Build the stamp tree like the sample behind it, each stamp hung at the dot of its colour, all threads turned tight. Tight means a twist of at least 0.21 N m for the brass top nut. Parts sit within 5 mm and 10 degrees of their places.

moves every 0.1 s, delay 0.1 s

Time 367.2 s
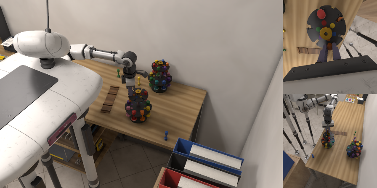C543 R484760537501600500512500401017e396708559

R501503500
R500502500
hold
hold
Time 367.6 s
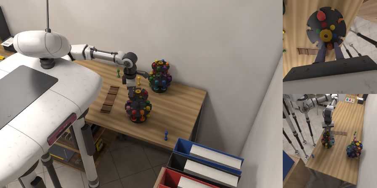C543 R484761537501600500512500401034e397708560

hold
hold
R500489500
R499479502
R497478511500499500500e495489496
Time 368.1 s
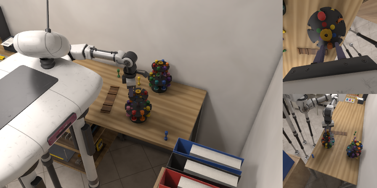C543 R484759537501600500512500401034e396708559

R494483523500497500500e489493495
R490489540500494500500e483500495
R486494553500492500500e481505495
R484501560500492500500e480506495
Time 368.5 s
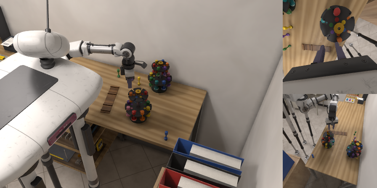C543 R480752552501600500520500402034e390706557

R484509560500492500500
R484519558501491500500
R484526556501491500500
R485528556500491500500e495515501
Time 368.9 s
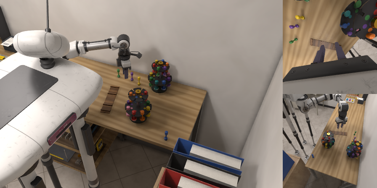C543 R473758576501600500531500405034e385711557

R486527556500491500500
R486526557501491500500
R486526557501491500500
R486527557501491500500e511514506
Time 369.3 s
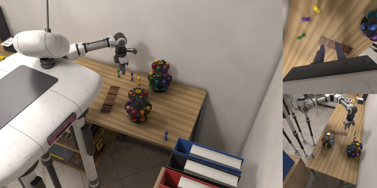C543 R467769600501600499543499410034e387718558

R486528557501491500500e514512506
R486528556501491500500e521513509
R487527555501491500500e523513508
R489524550501492500500
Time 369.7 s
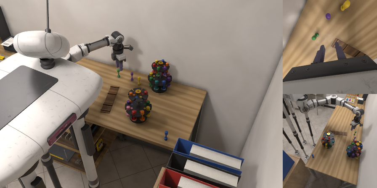C543 R460780623501600499555499416034e394723561

R491520542501493501500
R495512525
R499505509
hold
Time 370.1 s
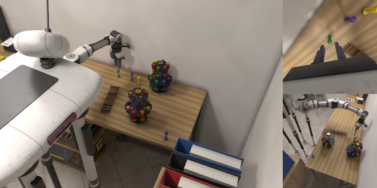C543 R458786634500600500560500420034e402726563

hold
R501511500
R502521500501500499500
R502524500
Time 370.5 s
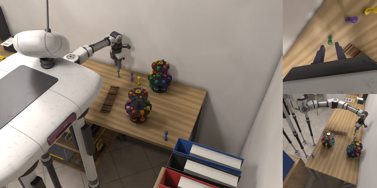C543 R458790634500600500560500420034e402729563

R501519500500500500475
R500511500
R500506500
R500502500
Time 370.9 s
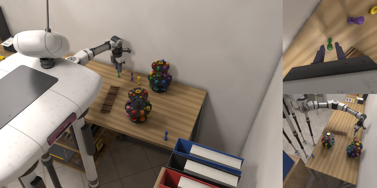C543 R458795634500600500560500420027e402732563

hold
hold
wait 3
R503489493500498500500
R508478484500497500500e490485498
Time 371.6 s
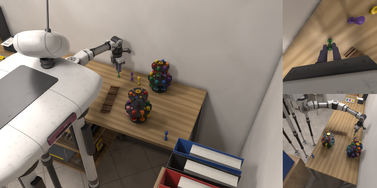C543 R458796634500600500560500420017e401731563

R517472469500494500500e486483497
R524473457500492500500e485484496
R529476449500491500500e489485497
R529477447499490500500e492487497
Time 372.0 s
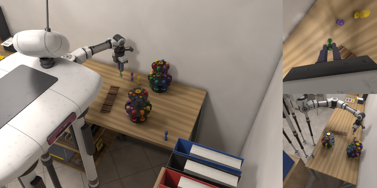C543 R466784620500600502567501426017e396724562

R530478445499490500500e499487499
R530477445499490500500e503487500
R531478445499490500500e505487500
R530478445499489499500e509486501
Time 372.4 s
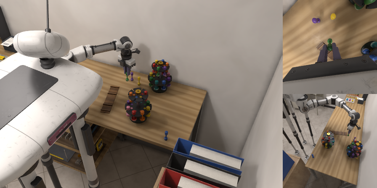C543 R478775598500600502577501436017e396719561

R531479445499489500500e514487502
R531478446499489500500e520487503
R531479446499489500500e522484502
R530479446499489500500
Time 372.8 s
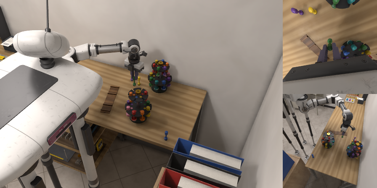C543 R491766575500600501586500449017e403712562

R526482450499491500500
R521486459500493500500
R512493476500495500500
hold
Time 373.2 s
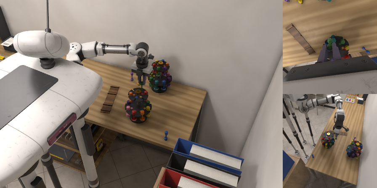C543 R501760556500600501592500460017e412708562

R500500499
hold
R500500499
R497501494
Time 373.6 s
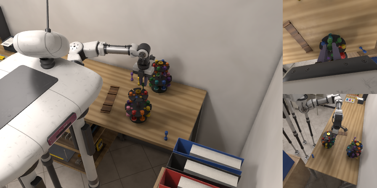C543 R501759555500600501592500461017e412708562

R494502487e494497499
R493503485500501499500
R494502486
R496503491499500500500
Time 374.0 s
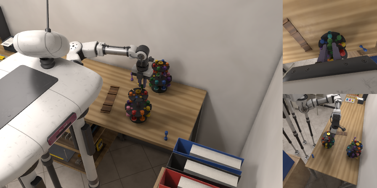C543 R499760551501600501592499460017e409708562

R498503495499500500517
R499503498
R500503499500500500500
R500502500
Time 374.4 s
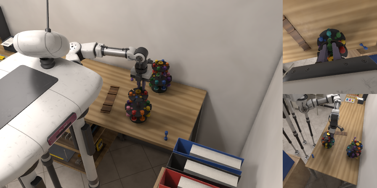C543 R498761549501600500592499460023e409708562

hold
hold
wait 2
R500489500
R500480502
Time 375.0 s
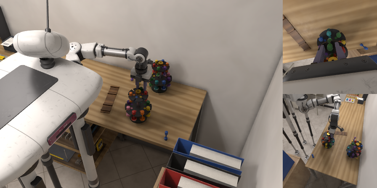C543 R498762548501600500592499460034e409708562

R500480513
R500488527500499500500e498494498
R500497545500498500500
R498503559500498500500
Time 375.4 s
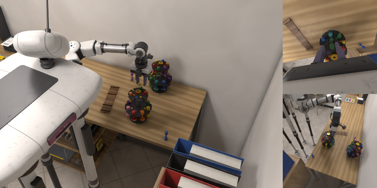C543 R498755556501600500592499461034e408706561

R496509566e501511503
R493514566500499500500e503510503
R490521564e502512503
R487527561501500500500
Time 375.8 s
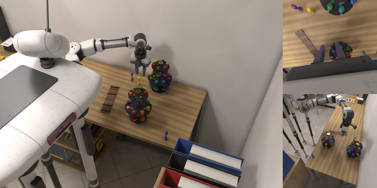C543 R496759582501600499593499463034e409711563

R483534558502501500500
R480538555
R480538554501501500500e502521502
R480537553e508517502
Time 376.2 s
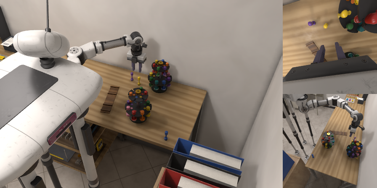C543 R489773606501600500593499462034e409720564

R483533548501501500500
R486528540501501500500
R492517524
R498507509
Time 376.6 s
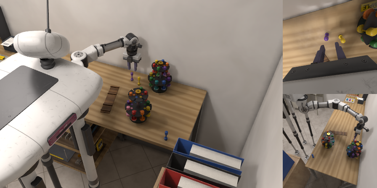C543 R482785624500600500592500461034e414726565

hold
hold
R500500500
hold
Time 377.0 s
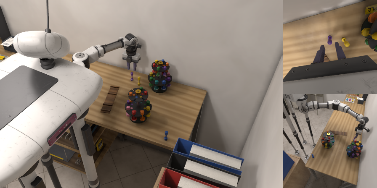C543 R482786625500600501592500461034e414726565

R500506500
R501516500500501500500
R501523500
R500522501
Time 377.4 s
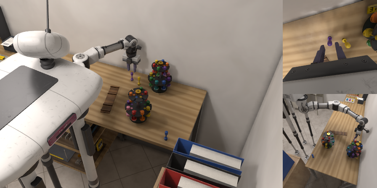C543 R482791625500600501592500460034e415729565

R500516500500500500474
R500508500
R500503500
hold
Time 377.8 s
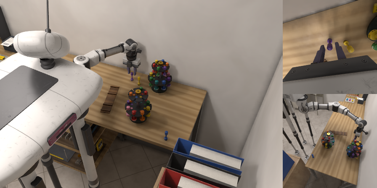C543 R482796625500600501592500460028e415731565

hold
hold
hold
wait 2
R500488493500497500500e494489500
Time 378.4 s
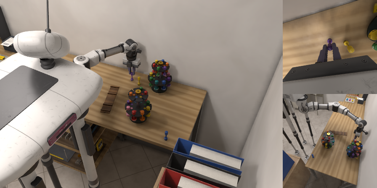C543 R482796625500600501592500460017e415731565

R499476484500493500500
R498469469500487500500
R497470455499482500500
R497471446499478500500e468482494
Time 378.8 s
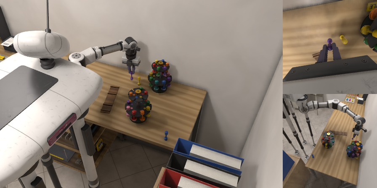C543 R481785614500600501597500476017e406725564

R497472442499476500500e471480493
R498473441499476500500
R499474441499476500500
R501475441499475500500e487482494
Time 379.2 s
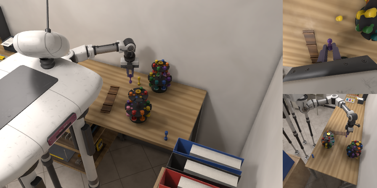C543 R481773590501600501599499510017e395717561

R502476440499475500500e491479494
R503477440499475500500e496480495
R504478441499475500500e500481496
R505480447499477500500e502480496
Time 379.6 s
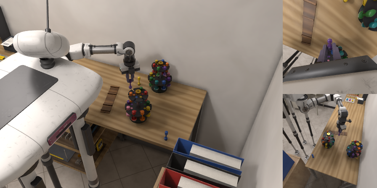C543 R482764565500600502590499544017e392709558

R504483456499481500500
R503490473499488500500
hold
hold
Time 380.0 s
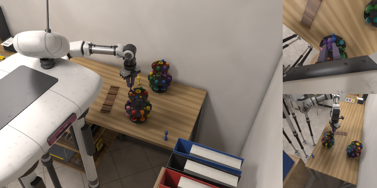C543 R483759553500600501580499560017e393704558

hold
R505501494
R509501488
R511502486
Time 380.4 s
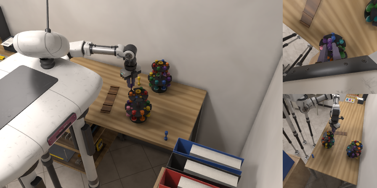C543 R485760551500600501580500560017e395704558

R510502488
R506503492
R503503496500500500517
R501503498
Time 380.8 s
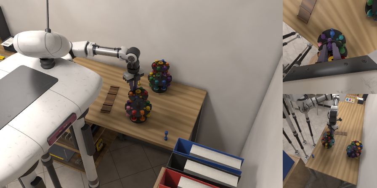C543 R488761547500600501580500560017e398704559

R501503499
R500502500
hold
hold
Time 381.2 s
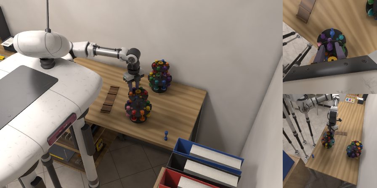C543 R488762547500600501580500560034e399704559

hold
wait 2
R500489500
R500480502
R499479510
